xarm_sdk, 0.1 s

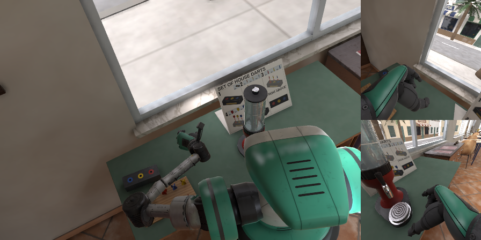R 365 -157 892, 53 36 -77, 57 -82 1, 65, tips 15 -7 124, 14 101 125, 6 44 74, -10 40 66, -21 39 59. L 497 225 1126, 69 -33 -65, -43 -90 0, 31, tips 15 -15 124, 15 -78 125, 6 -44 74, -10 -40 66, -21 -39 59. Base. Camera -353 234 2325, 61 1 -79, -17 -97 -15
right.set_servo_cartesian([365.1, -157.3, 891.8, 179.2, -39.6, 35.3])
right.set_gripper_position(574)
right.move_thumb(15.4, -7.5, 124.5)
right.move_index(14.5, 100.9, 125.2)
right.move_middle(6.2, 43.7, 73.9)
right.move_ring(-9.7, 40.2, 65.6)
right.move_little(-21.3, 39.2, 59.2)
left.set_servo_cartesian([497.0, 225.3, 1125.6, -179.7, -49.8, -25.7])
left.set_gripper_position(270)
left.move_thumb(14.6, -15.3, 124.3)
left.move_index(14.8, -77.9, 125.5)
left.move_middle(6.4, -43.7, 73.8)
left.move_ring(-9.8, -40.3, 65.8)
left.move_little(-21.5, -38.7, 59.3)
base.move(0.0, 0.0, 0.0)

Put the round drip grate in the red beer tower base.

right.set_servo_cartesian([356.5, -162.2, 898.0, 179.2, -39.7, 35.3])
right.set_gripper_position(575)
right.move_thumb(15.5, -7.4, 124.5)
right.move_index(14.4, 101.0, 125.3)
right.move_middle(6.2, 43.6, 73.6)
right.move_ring(-9.8, 39.7, 64.8)
right.move_little(-20.9, 39.5, 59.1)
left.set_servo_cartesian([497.3, 225.3, 1125.4, -179.7, -49.8, -25.7])
left.set_gripper_position(273)
left.move_thumb(14.5, -14.6, 124.5)
left.move_index(14.8, -78.0, 125.5)
left.move_middle(6.4, -43.7, 73.9)
left.move_ring(-9.9, -40.1, 65.4)
left.move_little(-21.5, -38.7, 59.8)
base.move(0.1, -0.1, 0.0)
